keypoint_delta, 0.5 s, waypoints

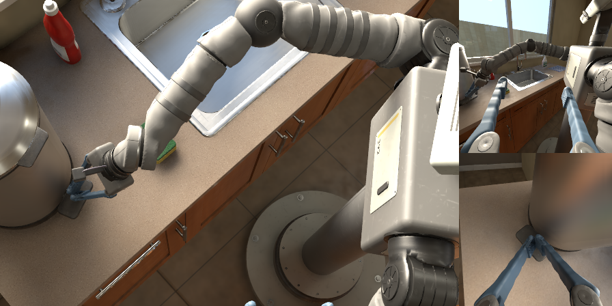R -251 1262 337, -62 77 -16, -52 -25 82, 0. L 177 1031 72, -1 7 100, 99 13 0, 124. Camera 1334, 7 94 33, 100 -7 0

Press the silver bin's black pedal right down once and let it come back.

R497535499499500500499500500 L500500500
